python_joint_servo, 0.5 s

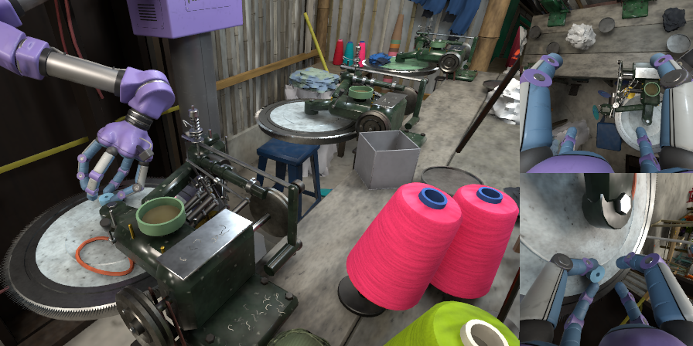R joints -45 68 132 71 -130 -119, 205 -545 828, -18 -61 -77, -83 -32 45, 53, tips 0 -35 179, 38 0 179, 0 38 179, -35 1 179. L joints 24 116 135 -112 87 -28, 474 416 1282, 54 20 -82, 62 -75 23, 195, tips 0 110 179, 110 0 179, 0 -110 179, -110 0 179. Camera 895 -852 1260, -50 70 -52, 82 57 -3
right.servo_j([-0.787, 1.194, 2.298, 1.245, -2.270, -2.069])
right.gripper.move(0.053)
right.move_thumb(0.000, -0.035, 0.179)
right.move_index(0.038, 0.000, 0.179)
right.move_middle(0.000, 0.038, 0.179)
right.move_ring(-0.035, 0.001, 0.179)
left.servo_j([0.416, 2.023, 2.348, -1.950, 1.520, -0.494])
left.gripper.move(0.195)
left.move_thumb(0.000, 0.110, 0.179)
left.move_index(0.110, 0.000, 0.179)
left.move_middle(0.000, -0.110, 0.179)
left.move_ring(-0.110, 0.000, 0.179)

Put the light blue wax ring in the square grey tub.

right.servo_j([-0.775, 1.148, 2.290, 1.223, -2.291, -2.093])
right.gripper.move(0.014)
right.move_thumb(0.000, -0.017, 0.171)
right.move_index(0.015, 0.000, 0.168)
right.move_middle(0.000, 0.015, 0.168)
right.move_ring(-0.011, -0.001, 0.167)
